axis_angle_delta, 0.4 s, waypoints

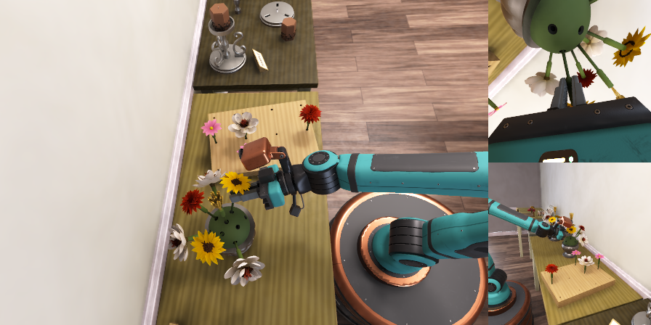R 619 64 210, 90 35 -25, -20 85 48, 10. Base. Camera 484 285 888, 18 -42 -89, -97 -22 -9

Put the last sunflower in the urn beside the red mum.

position: 0.1 0.6 -1.3; rotation: 0.98 0.18 -0.01 0.8; gripper: 0.0
base: 0.0 0.0 0.0
